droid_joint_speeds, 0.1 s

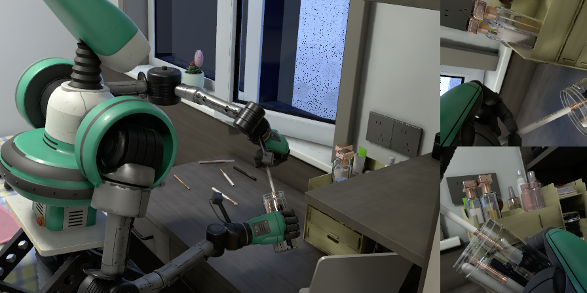R joints -15 12 -13 118 101 26 -45, 501 -188 94, 86 32 -39, 49 -71 51, 28, tips 16 20 123, 21 68 124, 5 59 124, -12 64 120, -27 77 108. L joints 98 -7 -91 82 45 -104 59, 500 -105 219, 12 51 -85, -97 22 0, 0, tips 18 -36 107, 19 -53 108, 6 -44 66, -10 -41 60, -22 -40 54. Torso joints 230. Base. Camera -364 -1079 781, 55 75 -37, 82 -58 3

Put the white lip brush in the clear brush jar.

[0.00, 0.00, 0.00, 0.00, 0.00, 0.00, 0.00, 0.86, 0.000, 0.000, 0.000, 0.000, 0.000, 0.000, 0.000, 0.000, 0.000, 0.000, 0.000, 0.000, 0.000, 0.000, 0.000, -0.22, -0.30, -0.16, -0.35, -0.15, 0.14, 0.09, 1.00, 0.000, 0.000, 0.000, 0.000, 0.000, 0.000, 0.000, 0.000, 0.000, 0.000, 0.000, 0.000, 0.000, 0.000, 0.000, 0.000, 0.000, 0.000, 0.00]
